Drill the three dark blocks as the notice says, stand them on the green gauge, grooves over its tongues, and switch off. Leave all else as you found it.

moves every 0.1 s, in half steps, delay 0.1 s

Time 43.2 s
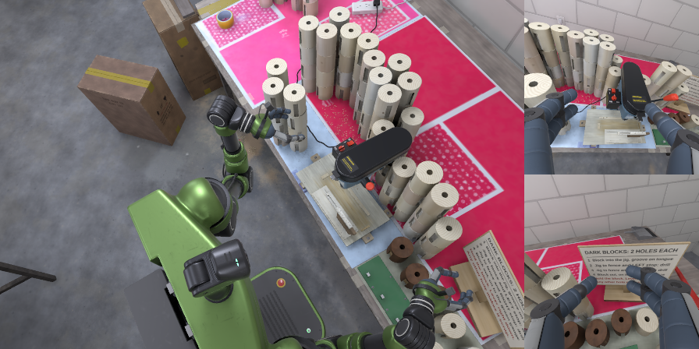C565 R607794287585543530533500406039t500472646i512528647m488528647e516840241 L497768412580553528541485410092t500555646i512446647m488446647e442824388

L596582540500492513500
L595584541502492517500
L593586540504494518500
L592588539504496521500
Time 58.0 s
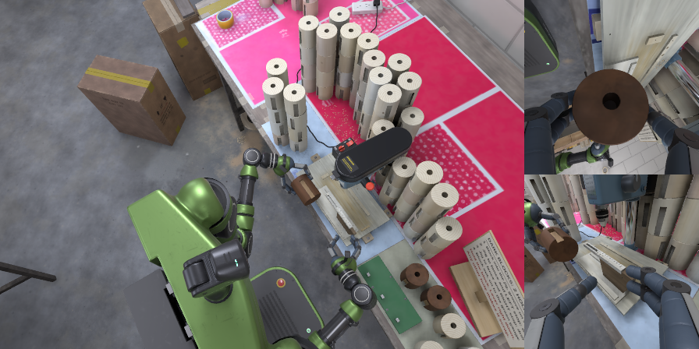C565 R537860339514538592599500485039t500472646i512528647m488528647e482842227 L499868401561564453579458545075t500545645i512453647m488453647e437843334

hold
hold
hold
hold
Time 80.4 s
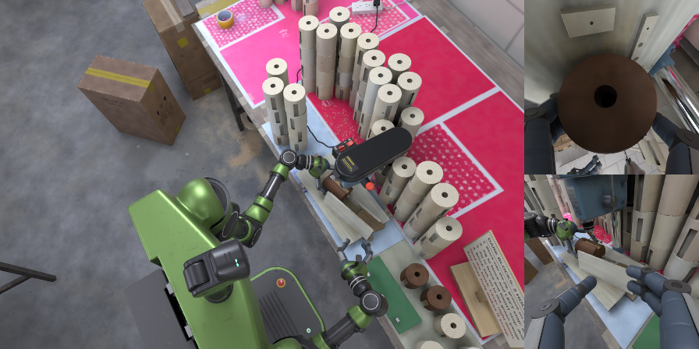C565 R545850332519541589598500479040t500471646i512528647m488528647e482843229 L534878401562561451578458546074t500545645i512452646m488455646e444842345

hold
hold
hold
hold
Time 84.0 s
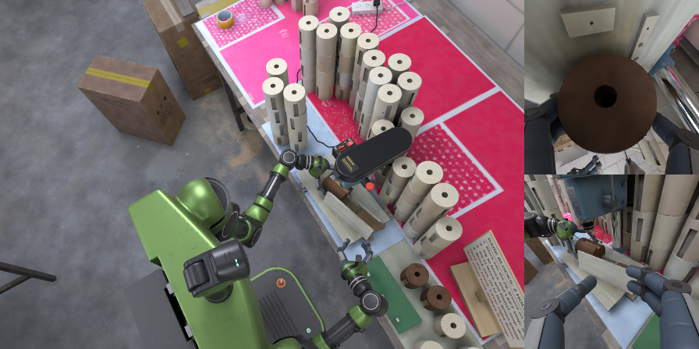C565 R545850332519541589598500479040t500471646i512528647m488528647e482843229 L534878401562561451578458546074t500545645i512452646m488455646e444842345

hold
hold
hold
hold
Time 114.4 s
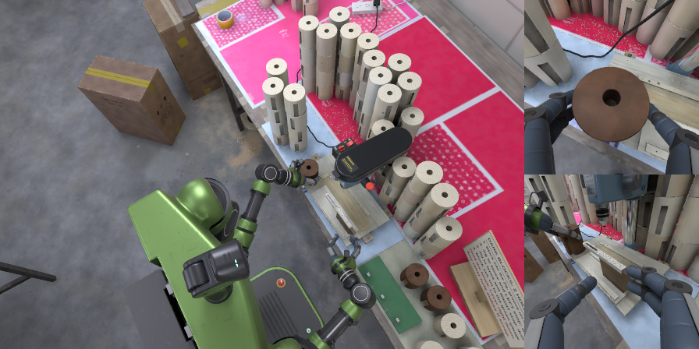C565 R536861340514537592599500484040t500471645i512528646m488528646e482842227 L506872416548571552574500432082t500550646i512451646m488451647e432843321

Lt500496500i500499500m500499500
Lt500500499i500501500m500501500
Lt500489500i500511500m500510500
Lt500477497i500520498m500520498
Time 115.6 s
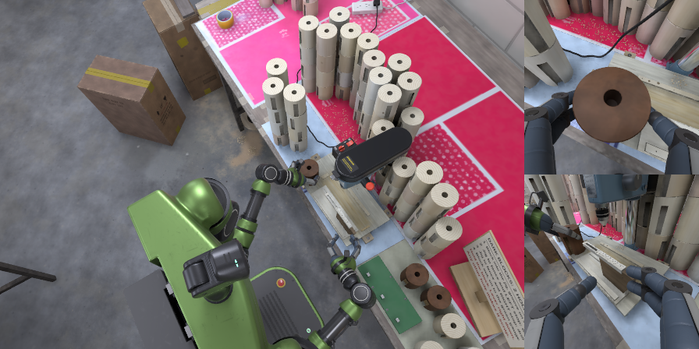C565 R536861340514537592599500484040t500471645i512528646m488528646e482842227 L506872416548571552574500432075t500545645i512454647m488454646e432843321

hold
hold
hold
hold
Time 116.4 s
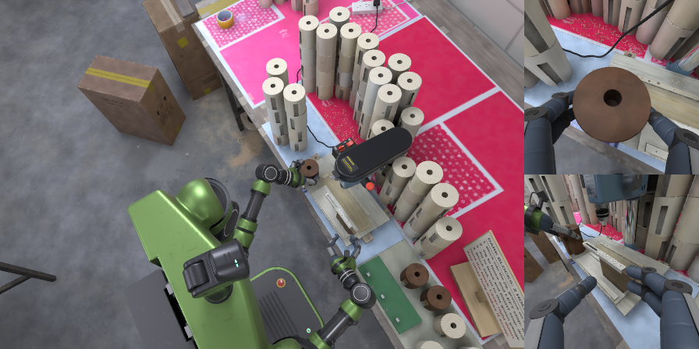C565 R536861340514537592599500484040t500471645i512528646m488528646e482842227 L506872416548571552574500432075t500545645i512454647m488454646e432843321

hold
hold
hold
hold
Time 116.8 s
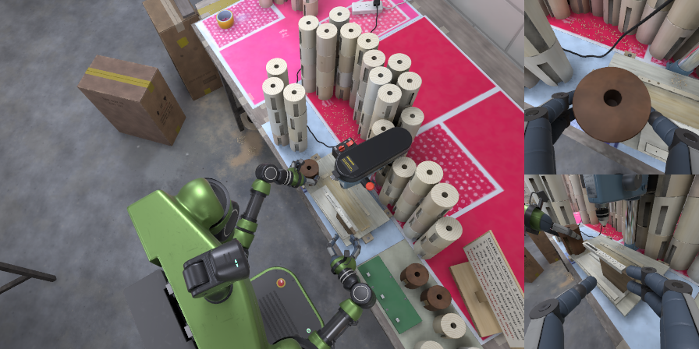C565 R536861340514537592599500484040t500471645i512528646m488528646e482842227 L506872416548571552574500432075t500545645i512454647m488454646e432843321

hold
hold
L498478496498498499500
L497458495493496499500
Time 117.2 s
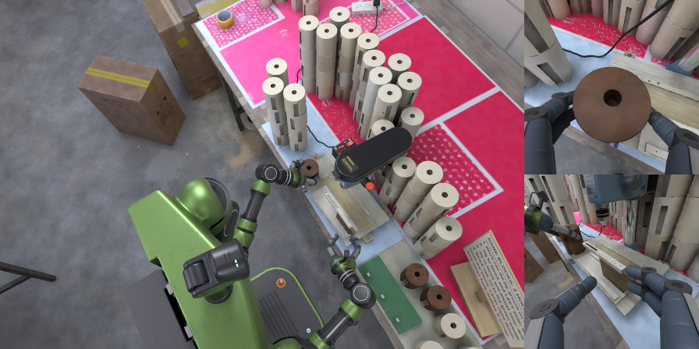C565 R536861340514537592599500484040t500471645i512528646m488528646e482842227 L506872416548571552574500432075t500545645i512454647m488454646e432843321

L497454490484492498500
L494462485472488496500
L493476479464486494500
L492480478460484496500
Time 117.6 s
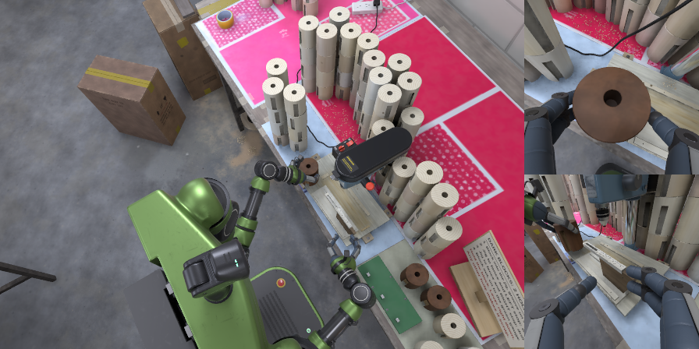C565 R536861340514537592599500484040t500471645i512528646m488528646e482842227 L506866414546576546577491437075t500545645i512454647m488454646e433843322

L492482478458482495500
L492484478458482495500
L492486478458482495500
L492488478458484495500
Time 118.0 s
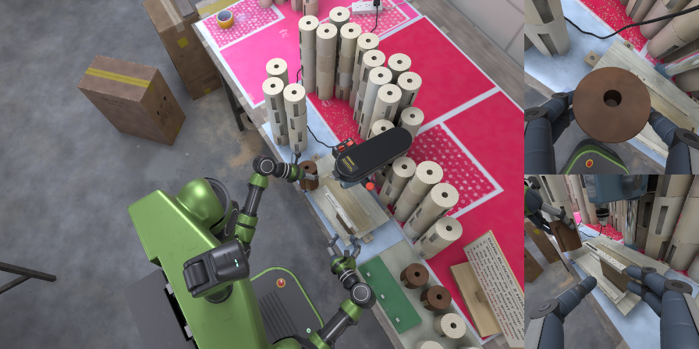C565 R536861340514537592599500484040t500471645i512528646m488528646e482842227 L504863410544584530583474450075t500545645i512454647m488454646e434843325

L492490481458484495500
L492492484458482495500
L491496485458482495500
L490498487458482495500
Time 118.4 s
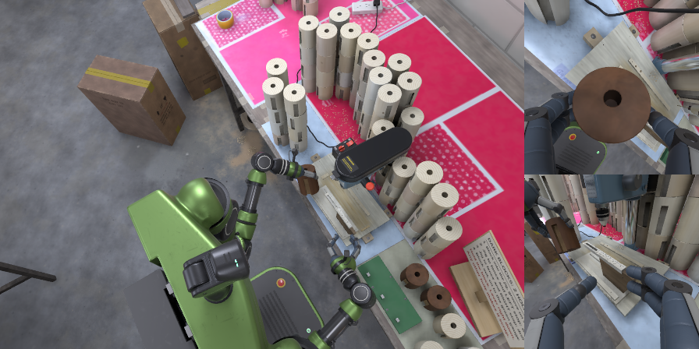C565 R536861340514537592599500484040t500471645i512528646m488528646e482842227 L503862407545589512586461467075t500545645i512454647m488454646e435843327

L489500489458484495500
L490502490458484495500
L491506493458482495500
L489508491458482495500
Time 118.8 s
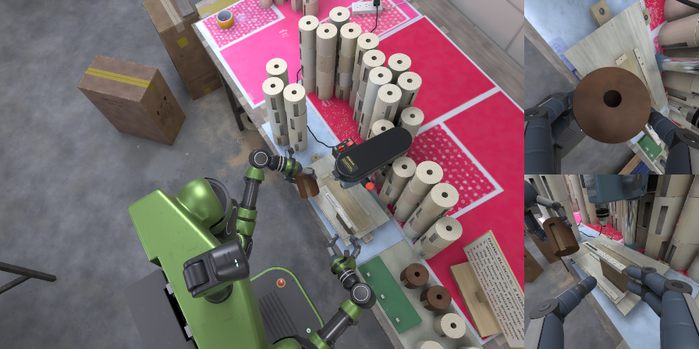C565 R536861340514537592599500484040t500471645i512528646m488528646e482842227 L502863405547588494587453487075t500545645i512454647m488454646e436843330

L489508491458482495500
L489508491458482495500
L491510493458482495500
L491510493458484495500
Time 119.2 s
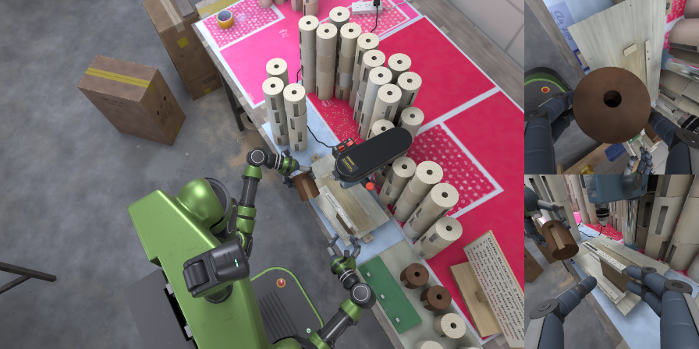C565 R536861340514537592599500484040t500471645i512528646m488528646e482842227 L500865403551583477586450509075t500545645i512454647m488454646e437843331

L489510491458484495500
L489510491458484495500
L489508491460484496500
L491508493462484496500
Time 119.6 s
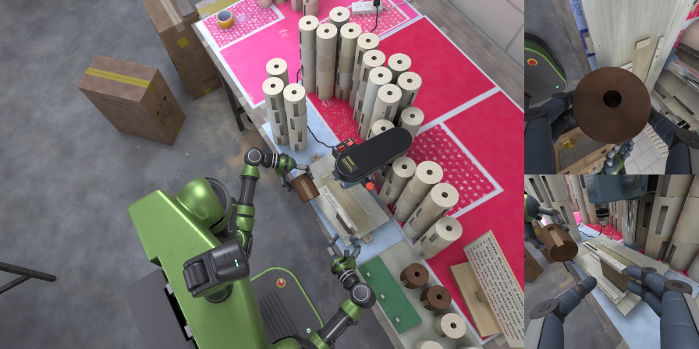C565 R536861340514537592599500484040t500471645i512528646m488528646e482842227 L499867402556574463583452530075t500545645i512454647m488454646e437843333

L492506494470486496500
L494504495477490497500
hold
hold
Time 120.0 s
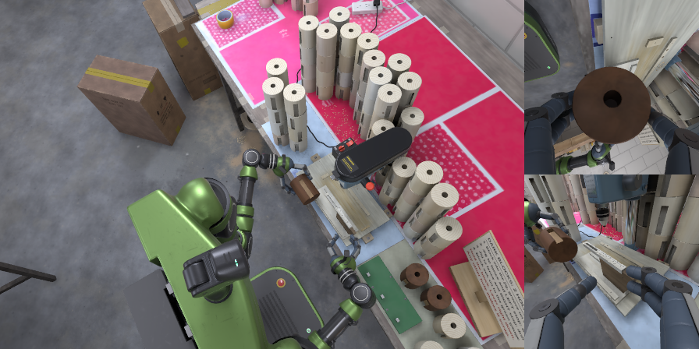C565 R536861340514537592599500484040t500471645i512528646m488528646e482842227 L498868401561565455579458544075t500545645i512454647m488454646e437843333

hold
hold
hold
hold
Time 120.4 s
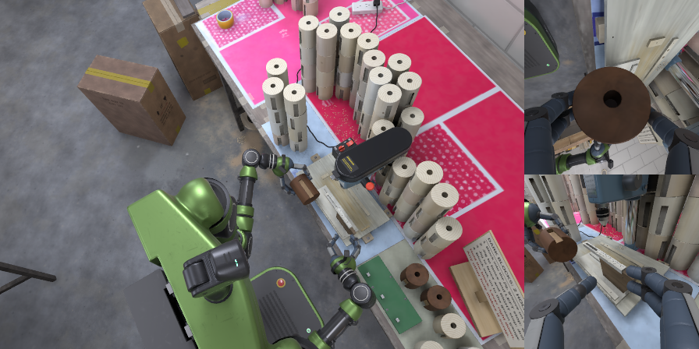C565 R536861340514537592599500484040t500471645i512528646m488528646e482842227 L498868401561565454579458545075t500545645i512454647m488454646e437843333

L498498499498500499500
hold
L504500501
L518506509498500499500
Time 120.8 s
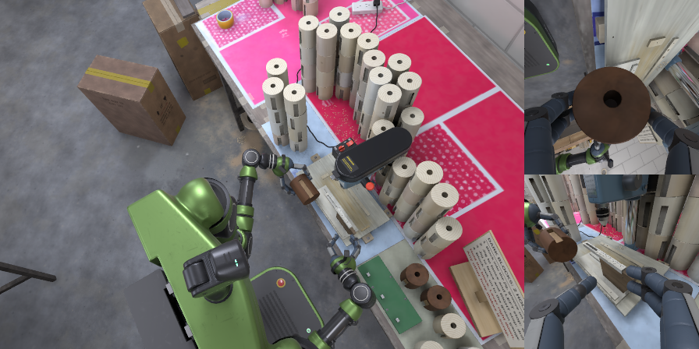C565 R536861340514537592599500484040t500471645i512528646m488528646e482842227 L498868401561564454579458545075t500545645i512454647m488454646e437843333

L535514520497502498500
L549520531494502498500
L552524534
L548526530496500499500
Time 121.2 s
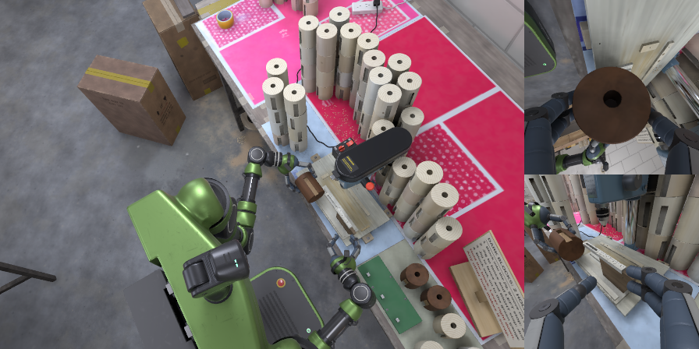C565 R536861340514537592599500484040t500471645i512528646m488528646e482842227 L504871404561563452579458546075t500545645i512454647m488454646e438843338

L538528520
L527530511498500499500
L518524504
L507514501
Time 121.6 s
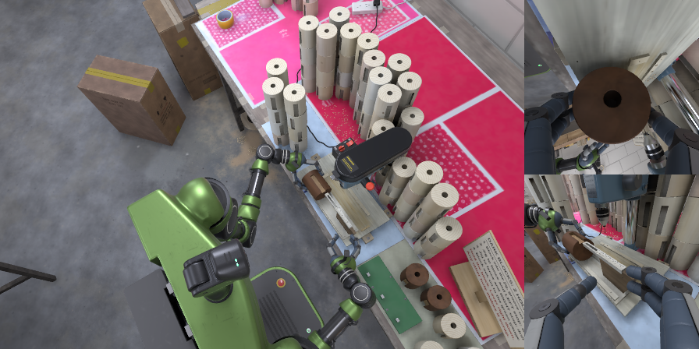C565 R536861340514537592599500484040t500471645i512528646m488528646e482842227 L511877408561562450579459546075t500545645i512454647m488454646e440842344

hold
hold
L500498497
hold
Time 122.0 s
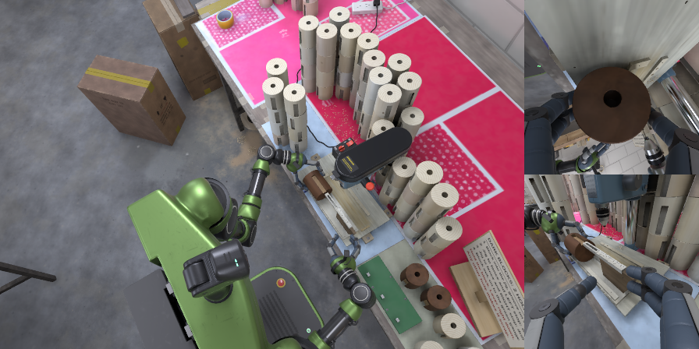C565 R536861340514537592599500484040t500471645i512528646m488528646e482842227 L511878408561562450579459546075t500545645i512454647m488454646e441842345

hold
hold
hold
hold
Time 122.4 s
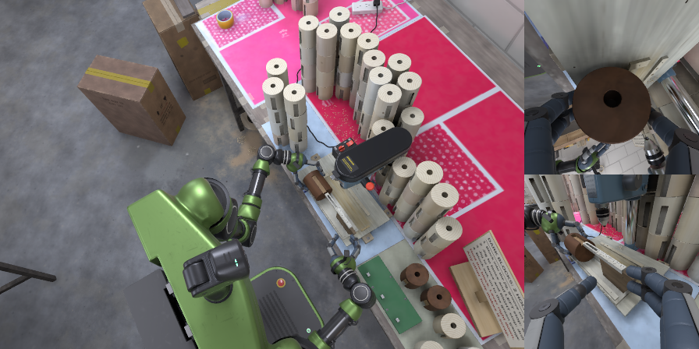C565 R536861340514537592599500484040t500471645i512528646m488528646e482842227 L511878408561562450579459546075t500545645i512454647m488454646e441842345

hold
hold
hold
hold
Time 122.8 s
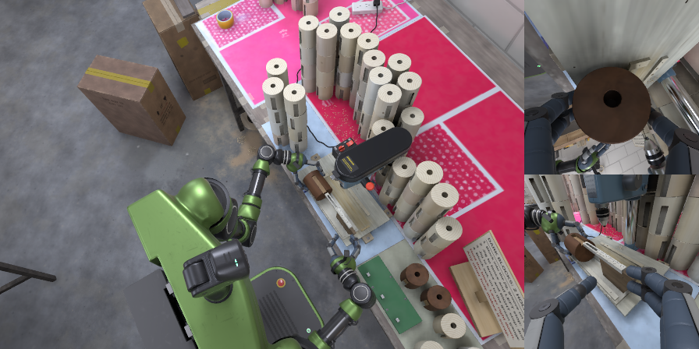C565 R536861340514537592599500484040t500471645i512528646m488528646e482842227 L511878408561562450579459546075t500545645i512454647m488454646e441842345

hold
hold
hold
hold
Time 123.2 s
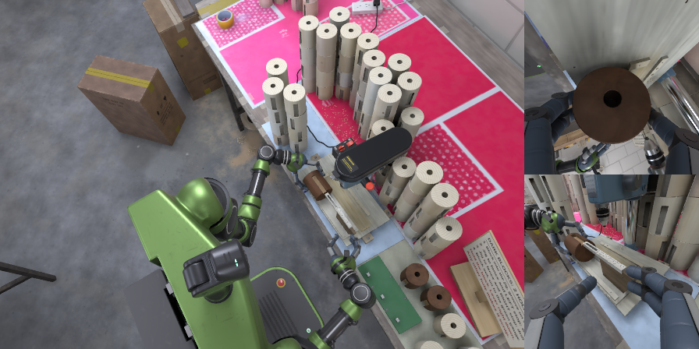C565 R536861340514537592599500484040t500471645i512528646m488528646e482842227 L511878408561562450579459546075t500545645i512454647m488454646e441842345

hold
L498498499
hold
hold
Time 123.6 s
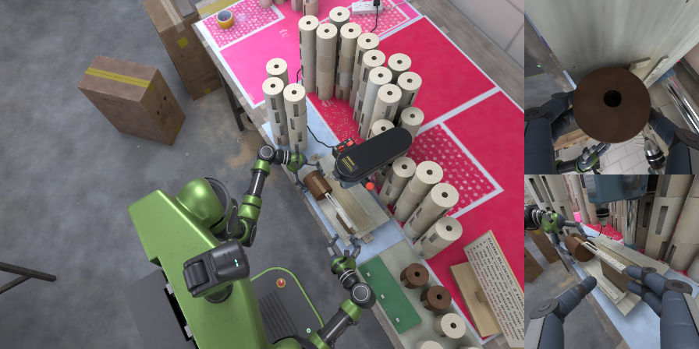C565 R536861340514537592599500484040t500471645i512528646m488528646e482842227 L512878408561562450579459546075t500545645i512454647m488454646e441842345

hold
hold
hold
hold
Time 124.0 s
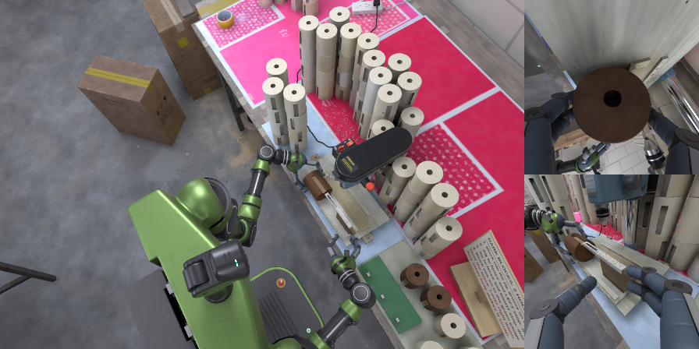C565 R536861340514537592599500484040t500471645i512528646m488528646e482842227 L511878408561561450579459546075t500545645i512454647m488454646e441842345

hold
hold
hold
hold
